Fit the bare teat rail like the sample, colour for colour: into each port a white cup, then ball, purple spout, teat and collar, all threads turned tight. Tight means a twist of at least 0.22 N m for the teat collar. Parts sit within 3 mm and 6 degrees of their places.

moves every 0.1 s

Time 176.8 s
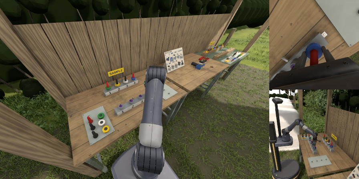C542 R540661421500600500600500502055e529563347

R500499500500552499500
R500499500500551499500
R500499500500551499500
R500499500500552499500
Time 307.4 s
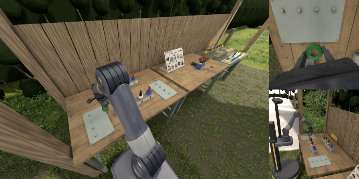C542 R442656365500600500423500563055e484544316

R521474507500482500500
R521476507500482500500
R522478507500482499500
R521479506500482499500
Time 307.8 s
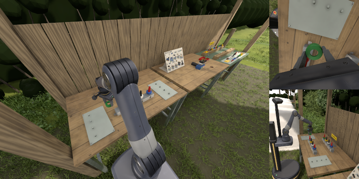C542 R451645369500600500408500539055e491540312

R521480506500482500500
R521482507500483500500
R521485507500482500500
R521488507500482500500
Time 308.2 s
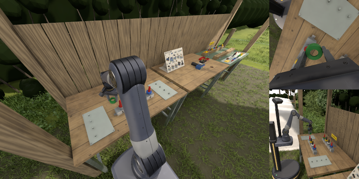C542 R460638372500600500401500513055e497537310

R521490506500483500500
R520493506500484500500
R517498506500485500500
R515501505500487500500
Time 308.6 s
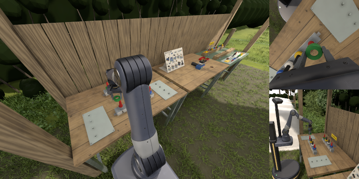C542 R468636374500600500401500489055e501535309

R512503503500490500500
R509505503500492500500
R506505502500495500500
R504503501500497500500
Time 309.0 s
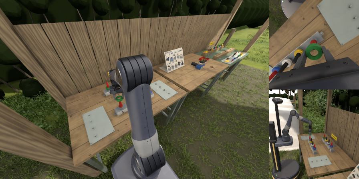C542 R471638376500600500402500479055e502536310

hold
R501501499
R501500499
hold
R501500500
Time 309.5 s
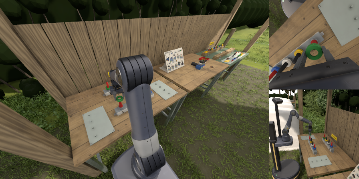C542 R472638376500600500402500478055e502536310

R500503500
R501506500
R501512500
R501518499
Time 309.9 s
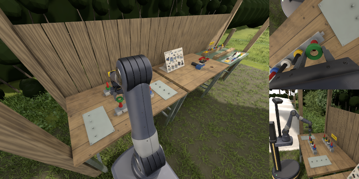C542 R472642376500600500402500478055e502537312

R500523499
R500525500
R501525500
R501523499
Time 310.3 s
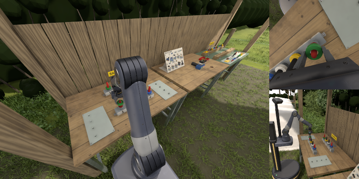C542 R472653376500600500402500478055e499540317

R501519499
R500515500
R500510500
R501506499
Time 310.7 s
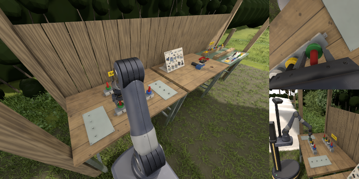C542 R471660376500600500402500478055e498542321

R501503500
R501501500
hold
hold
R501501500500507500500
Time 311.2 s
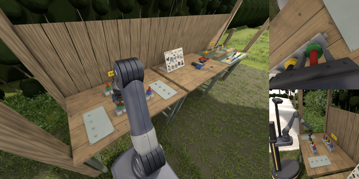C542 R464658376500600500402500478055e490540321

R501501500500516500500
R501501500500532500500
R501501500500547500500
R501501500500553500500
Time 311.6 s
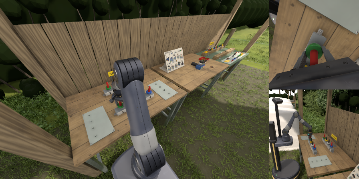C542 R471660376500600500406500533055e497542321

R501501500500554499500
R501501500500554499500
R501501500500554500500
R502501500500555499500
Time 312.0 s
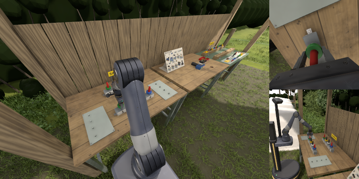C542 R471660376499600500459500591055e497542321

R502501500500555499500
R502501500500555500500
R502501499500555500500
R502501499500555500500
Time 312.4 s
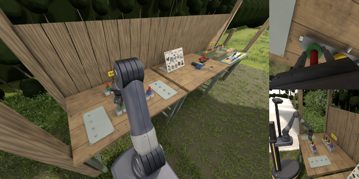C542 R471660376499600500539500592055e498542321

R502501499500555500500
R502501499500554500500
R501501499500555500500
R501501499500555500500
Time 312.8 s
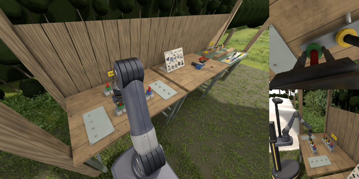C542 R471661376500600501594500534055e497542321

R501501499500554500500
R501501499500555500500
R501501499500554500500
R501501499500555500500
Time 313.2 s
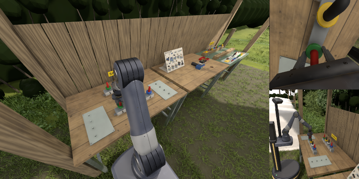C542 R471661376500600501589500454055e497542321

R501501499500555500500
R501501499500554500500
R501501499500555500500
R501501499500554500500
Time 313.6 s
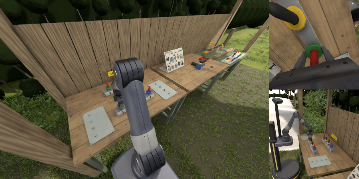C542 R472661376500600500527500404055e497542321

R501501499500555500500
R501501499500554500500
R501501499500554500500
R501501500500555500500
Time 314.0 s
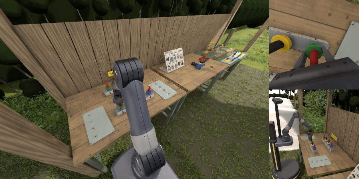C542 R472661376500600500448500415055e497543321

R501501500500551500500
R501501500500531500500
R501501500500511500500
hold
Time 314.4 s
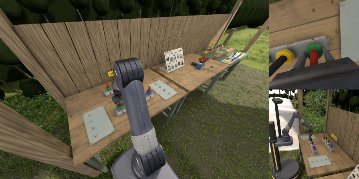C542 R464659376500600500420500439055e490540322

hold
R501501500500492500510
R501501500500482500508
R501500500500467500500
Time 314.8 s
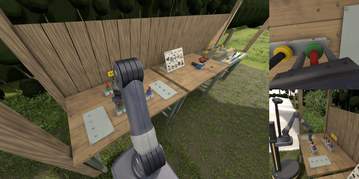C542 R472661376500600500433500426063e497543322

R501499499500455500500
R500499499500450500500
R500499500500448500500
R501499500500448500500
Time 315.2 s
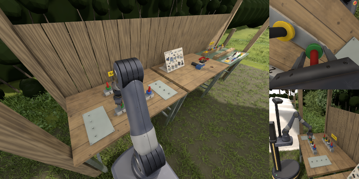C542 R472661376500600500503500400063e497543321

R501499499500449500500
R501499499499449500500
R500499500499448500500
R500500500500448501500
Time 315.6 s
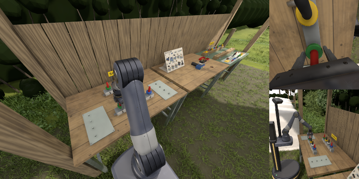C542 R471661376500600500572500431063e497543321

R500500499500449501500
R501499499500449500500
R501499500500449500500
R501499500500448500500
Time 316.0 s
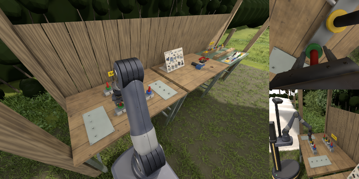C542 R472661376500600500600500502063e497543321

R501499499500448500500
R500499499500449500500
R500499500500449500500
R501500500500448500500
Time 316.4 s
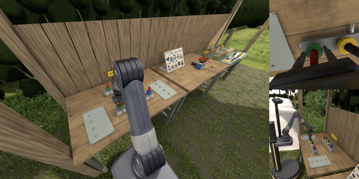C542 R471661376500600500570500572063e497542321

R501500499500448500500
R501499499500448500500
R500499500500449500500
R501499500500449500500
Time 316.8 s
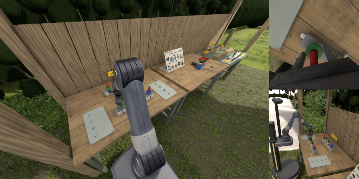C542 R471661376500600500498500600063e497542321

R501499499500449500500
R501499499500449500500
R500500500500452500500
R500500500500470500500
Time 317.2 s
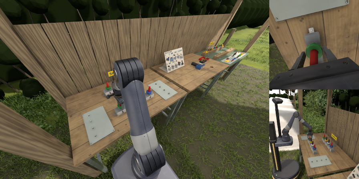C542 R471661376500600500433500574063e497542321

hold
hold
R501499500500500500500
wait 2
R500500499500507500483
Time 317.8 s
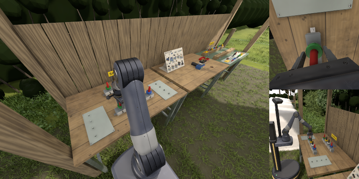C542 R472661376500600500430500572063e497542321

R500500499500516500500
R501499499500531500500
R501499499500544500500
R501499499500550500500
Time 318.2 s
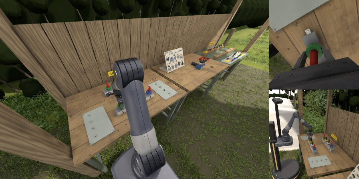C542 R471661376500600500467500595055e497543321

R501499499500552500500
R501499499500552500500
R501499499500552500500
R501499499500552500500
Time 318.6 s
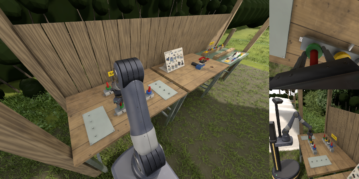C542 R471661376500600500545500589055e497543321

R501499499500551500500
R501499499500552499500
R501499499500552499500
R501499499500551500500
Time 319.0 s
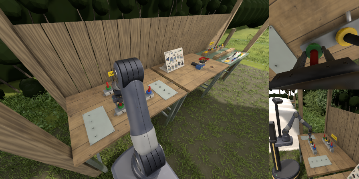C542 R471661376500600500595501532055e497543321

R501499499501552499500
R501499499500552499500
R501499499500551499500
R501499499500552499500
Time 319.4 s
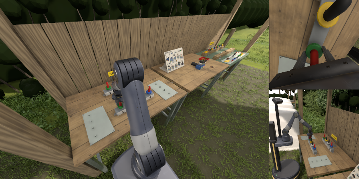C542 R471661376499600500590501456055e497543321

R501499499500552499500
R501499499500552499500
R501499499500552499500
R501499499500552500500
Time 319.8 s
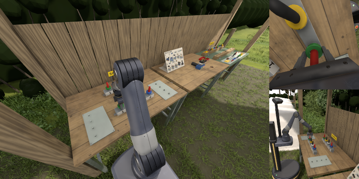C542 R471661376500600501532501405055e497542321

R501499499500552500500
R501499499499552500500
R501499499500552500500
R501499499500552500500
